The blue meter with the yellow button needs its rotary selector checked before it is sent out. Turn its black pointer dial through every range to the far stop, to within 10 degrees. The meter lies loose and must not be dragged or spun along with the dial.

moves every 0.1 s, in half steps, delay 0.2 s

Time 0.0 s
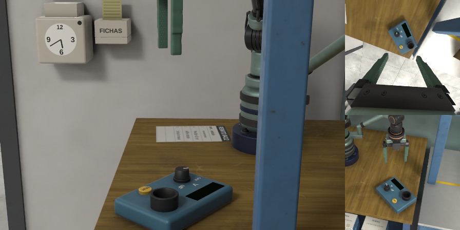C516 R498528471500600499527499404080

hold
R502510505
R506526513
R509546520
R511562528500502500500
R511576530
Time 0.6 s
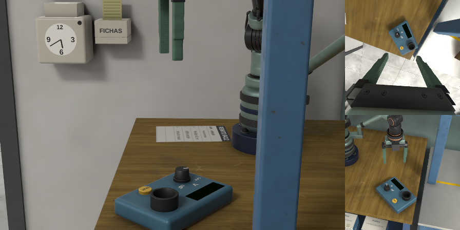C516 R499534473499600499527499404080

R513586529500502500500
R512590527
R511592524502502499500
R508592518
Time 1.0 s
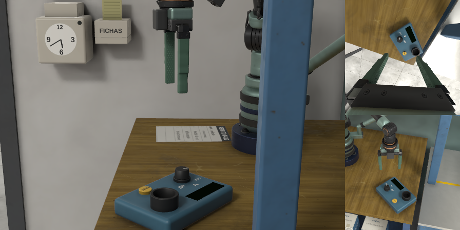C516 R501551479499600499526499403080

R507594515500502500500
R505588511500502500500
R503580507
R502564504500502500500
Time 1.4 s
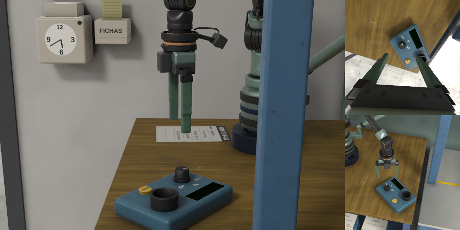C516 R503571483500600500525500403080

R501548502
R501530502
R500516500
R500506500
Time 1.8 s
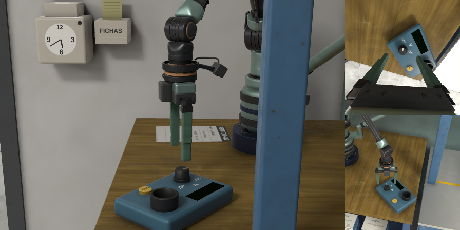C516 R503582483500600500524500403080

hold
hold
R500502500
R502510499
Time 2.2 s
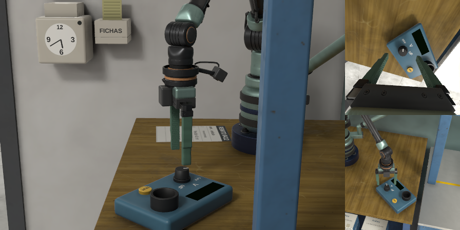C516 R503583483500600500524500403080

R504520500
R504530500
R502538499500498500500
R502534499
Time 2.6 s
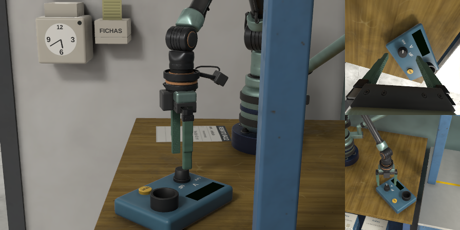C516 R504586483500600500524500403080

R500522500
R500512500
R500508500
hold
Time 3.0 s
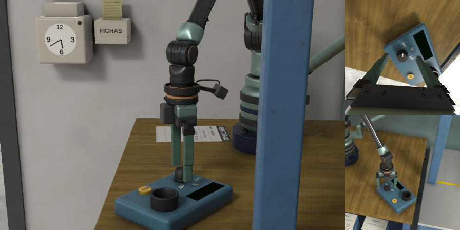C516 R504593483500600500525500403080

hold
hold
R500498500500500500460
R500500500500500500460
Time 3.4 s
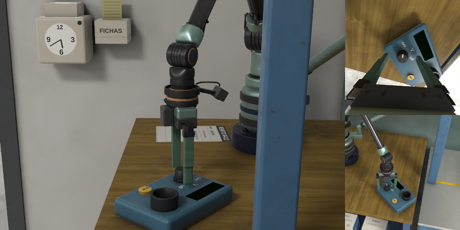C516 R504593483500600500525500403080

R500500500500500500460
R500500500500500500460
R500500500500500500460
hold
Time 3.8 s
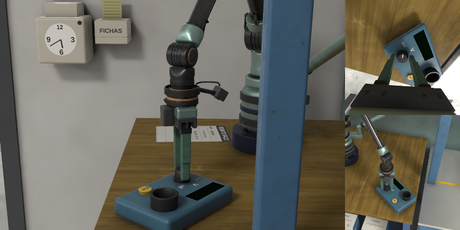C516 R504593483500600500525500403040

hold
hold
R500502500500502500500
R500506500500506500500
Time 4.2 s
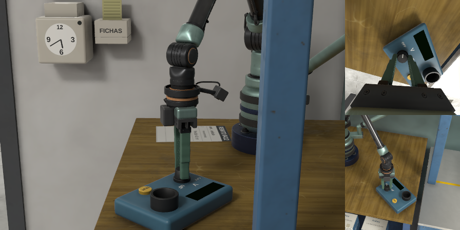C516 R504593483500600500525500403030

R500508500500516500500
R500508500500532500500
R500508500500552500500
R500508500500568500500
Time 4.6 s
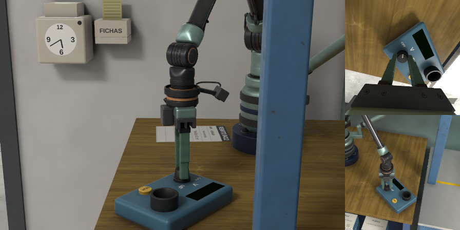C516 R504593483500600500513500401030

R500508500500578500500
R500508500500584500500
R500508500500586500500
R500508500500588500500
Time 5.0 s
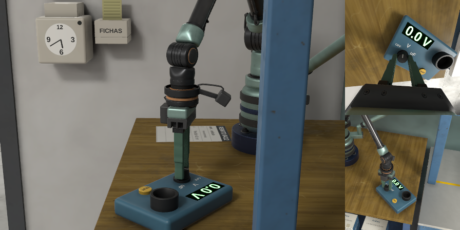C516 R504593483500600500460500408030

R500508500500588500500
R499508498500588500500
R499508498500586500500
R500508500500582500500
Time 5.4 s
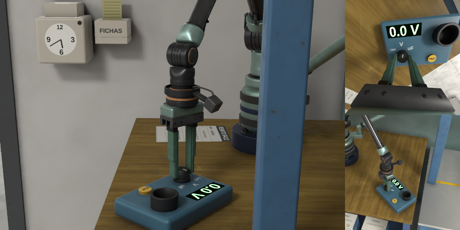C516 R504593483500600500414500450030

R500508500500570500500
R500508500500554500500
R500508500500538500500
R500508500500524500500
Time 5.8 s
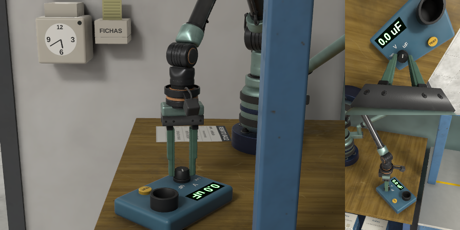C516 R504593483500600500400500498030

R500508500500512500500
R500508500500506500500
hold
hold
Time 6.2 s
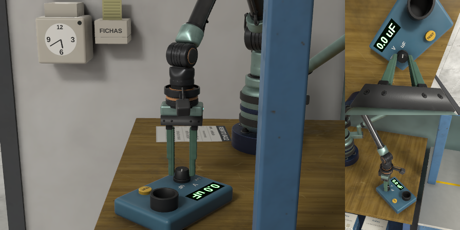C516 R504593483500600500400500509030

R500508500500500500540
R500508500500500500540
R500508500500500500540
R500502500498500501524
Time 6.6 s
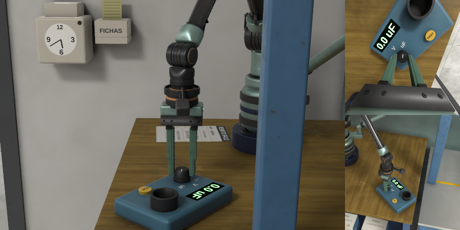C516 R504594483500600500400500509056

hold
R500500500500500500500
hold
hold
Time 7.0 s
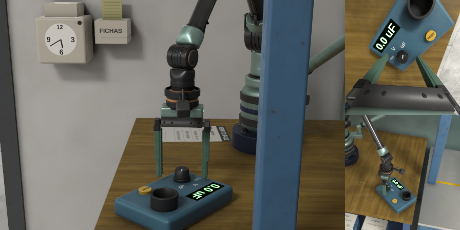C516 R504594483500600500400500509080

R500498500
R500486500
R500470500
R499448498
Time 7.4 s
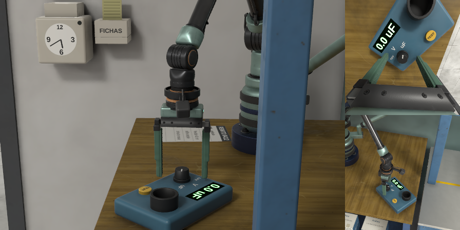C516 R504593483500600500400500509080

R500430500
R500422500
R500426500
R500442500
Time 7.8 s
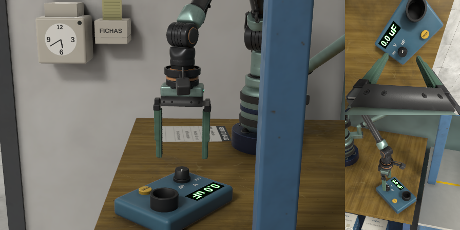C516 R504579483500600500400500509080

R500460500
R499480498
hold
hold
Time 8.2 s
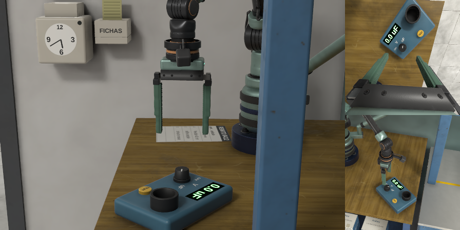C516 R504570483500600500400500509080

hold
hold
hold
hold
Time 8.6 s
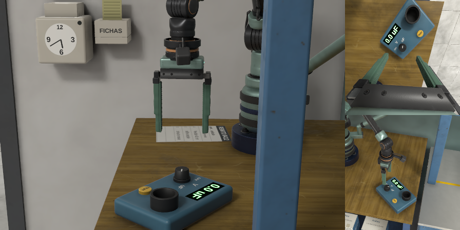C516 R504570483500600500400500509080

hold
hold
hold
hold
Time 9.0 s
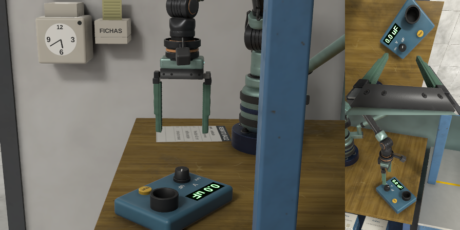C516 R504570483500600500400500509080

hold
hold
hold
hold
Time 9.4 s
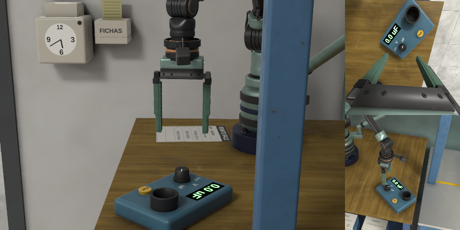C516 R504570483500600500400500509080

hold
hold
hold
hold
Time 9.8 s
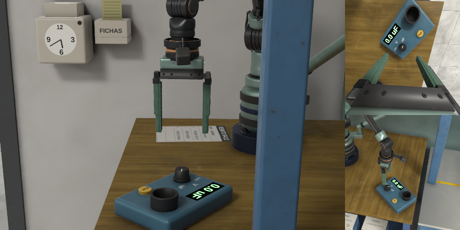C516 R504570483500600500400500509080

done
